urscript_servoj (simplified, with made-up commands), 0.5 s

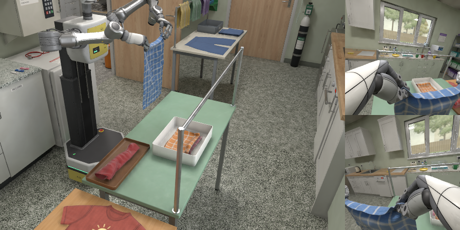R joints 84 88 -72 138 56 -35 109, 575 -140 1272, 12 71 -70, 99 -2 14, 0, tips 18 45 134, 24 56 136, 6 51 135, -12 52 131. L joints 116 85 -112 136 36 -24 132, 577 107 1273, 11 -71 -70, -99 -2 -15, 0, tips 17 -44 135, 26 -53 135, 8 -52 136, -11 -51 132. Torso joints 764. Base. Camera 1386 -1711 1847, -31 80 -51, 92 39 4
right: servoj([1.4639, 1.5420, -1.2570, 2.4068, 0.9830, -0.6068, 1.9094])
right: rq_move(255)
right: set_thumb([0.018, 0.045, 0.134])
right: set_index([0.024, 0.056, 0.136])
right: set_middle([0.006, 0.051, 0.135])
right: set_ring([-0.012, 0.052, 0.131])
left: servoj([2.0182, 1.4771, -1.9590, 2.3683, 0.6312, -0.4149, 2.3096])
left: rq_move(255)
left: set_thumb([0.017, -0.044, 0.135])
left: set_index([0.026, -0.053, 0.135])
left: set_middle([0.008, -0.052, 0.136])
left: set_ring([-0.011, -0.051, 0.132])
set_torso([0.764])
set_base([0.000, 0.000, 0.0000])

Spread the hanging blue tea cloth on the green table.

right: servoj([1.2882, 1.4911, -1.2951, 2.4143, 0.7224, -0.5952, 2.0330])
right: set_thumb([0.021, 0.072, 0.122])
right: set_index([0.021, 0.037, 0.128])
right: set_middle([0.005, 0.043, 0.131])
left: servoj([1.7604, 1.4315, -1.8843, 2.3679, 0.3735, -0.4680, 2.4406])
left: set_thumb([0.021, -0.074, 0.121])
left: set_index([0.020, -0.036, 0.128])
left: set_middle([0.006, -0.043, 0.131])
left: set_ring([-0.011, -0.052, 0.132])
set_base([0.000, 0.000, -0.0001])
